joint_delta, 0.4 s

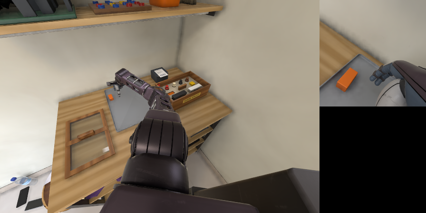R joints 4 59 21 71 46 -62 30, 428 -616 71, 17 14 -97, 62 -78 0, 63, tips 13 1 105, 20 77 105, 6 77 105, -8 34 55, -18 33 50. Torso joints 715. Base. Head -83 49. Camera 59 -82 573, 8 -65 -75, -99 -12 0

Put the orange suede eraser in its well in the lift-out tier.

R723465354341470536451500t500501500i500500500m500500500r500500500l500500499 B500500500
